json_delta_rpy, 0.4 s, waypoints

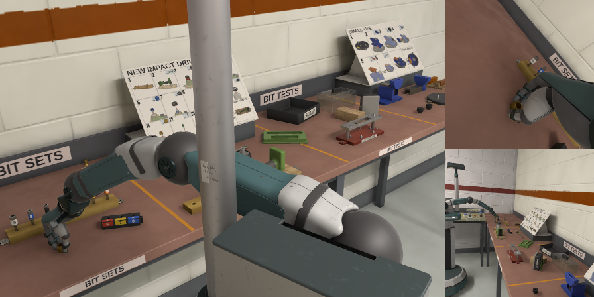R -28 772 16, 0 3 -100, -9 100 3, 18, tips 15 28 125, 21 61 126, 4 62 126. Base. Camera -469 -185 690, 70 59 -40, 63 -77 -4

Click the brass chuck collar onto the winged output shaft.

{"arm": {"position": {"x": 0.0, "y": -0.1, "z": -0.2}, "grip": 0.02, "thumb": {"thumb_x": 0.0, "thumb_y": 7.7, "thumb_z": -1.8}, "index": {"index_x": -0.4, "index_y": -4.5, "index_z": -1.0}, "middle": {"middle_x": 0.0, "middle_y": -1.5, "middle_z": -0.9}}, "base": {"forward": -0.2, "left": 0.0, "turn_left": 0.0}}
